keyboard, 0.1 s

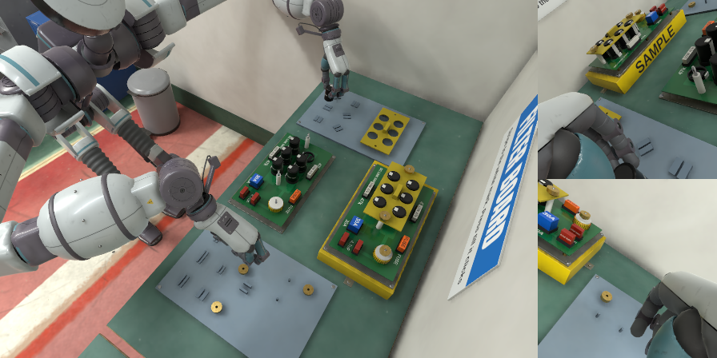R -57 786 351, 0 100 0, 84 0 -55, 34, tips 23 21 139, 23 96 140, 9 54 92. L 232 812 981, 0 100 0, -48 0 88, 25, tips 22 -34 152, 34 -80 154, 9 -79 154. Base. Camera 1721, 1 81 58, 100 -2 0

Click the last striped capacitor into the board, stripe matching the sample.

L> a7 r10 s19 q6 x15
